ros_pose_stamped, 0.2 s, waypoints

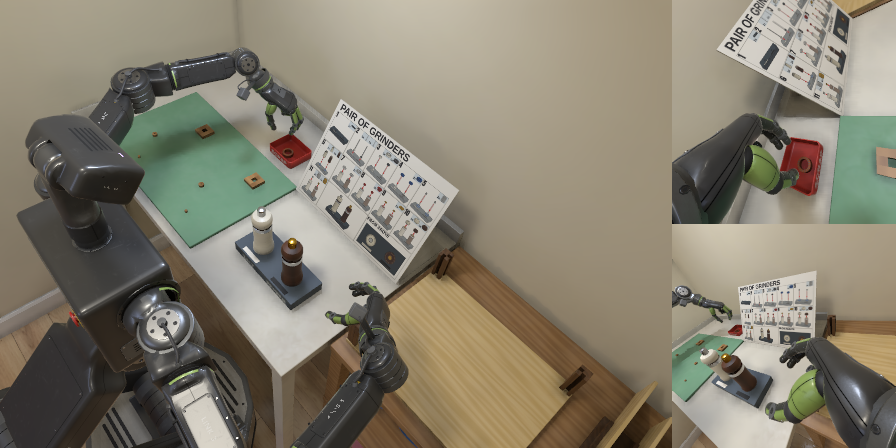R 360 -330 199, -12 78 -61, 99 15 -1, 64, tips 15 7 124, 24 86 125, 6 86 125, -10 41 66, -22 39 60. L 641 249 125, 0 1 -100, -66 75 1, 38, tips 15 -21 124, 24 -73 125, 6 -74 125, -10 -40 66, -22 -39 59. Base. Camera -54 -678 1113, 46 44 -78, 75 -65 7
right_pose: {position: {x: 0.3599, y: -0.3302, z: 0.1989}, orientation: {x: -0.587, y: -0.678, z: -0.286, w: 0.337}}
right_gripper: {position: 0.0641}
right_thumb: {thumb_x: 0.0150, thumb_y: 0.0068, thumb_z: 0.1243}
right_index: {index_x: 0.0239, index_y: 0.0859, index_z: 0.1255}
right_middle: {middle_x: 0.0058, middle_y: 0.0858, middle_z: 0.1254}
right_ring: {ring_x: -0.0100, ring_y: 0.0406, ring_z: 0.0660}
right_little: {little_x: -0.0217, little_y: 0.0388, little_z: 0.0599}
left_pose: {position: {x: 0.6414, y: 0.2494, z: 0.1246}, orientation: {x: -0.351, y: 0.936, z: 0.005, w: 0.003}}
left_gripper: {position: 0.0378}
left_thumb: {thumb_x: 0.0149, thumb_y: -0.0206, thumb_z: 0.1244}
left_index: {index_x: 0.0241, index_y: -0.0732, index_z: 0.1254}
left_middle: {middle_x: 0.0064, middle_y: -0.0736, middle_z: 0.1248}
left_ring: {ring_x: -0.0100, ring_y: -0.0399, ring_z: 0.0661}
left_little: {little_x: -0.0217, little_y: -0.0389, little_z: 0.0593}
base: {forward: 0.0000, left: 0.0000, turn_left: 0.000}

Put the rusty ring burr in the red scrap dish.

right_pose: {position: {x: 0.3595, y: -0.3300, z: 0.1988}, orientation: {x: -0.587, y: -0.678, z: -0.286, w: 0.336}}
right_gripper: {position: 0.0644}
right_thumb: {thumb_x: 0.0151, thumb_y: 0.0061, thumb_z: 0.1244}
right_index: {index_x: 0.0238, index_y: 0.0866, index_z: 0.1250}
right_little: {little_x: -0.0215, little_y: 0.0387, little_z: 0.0600}
left_pose: {position: {x: 0.6068, y: 0.2495, z: 0.1428}, orientation: {x: -0.351, y: 0.936, z: 0.004, w: 0.001}}
left_gripper: {position: 0.0377}
left_thumb: {thumb_x: 0.0151, thumb_y: -0.0209, thumb_z: 0.1243}
left_middle: {middle_x: 0.0064, middle_y: -0.0737, middle_z: 0.1248}
left_ring: {ring_x: -0.0100, ring_y: -0.0398, ring_z: 0.0660}
left_little: {little_x: -0.0212, little_y: -0.0391, little_z: 0.0590}
base: {forward: -0.0002, left: -0.0003, turn_left: 0.000}
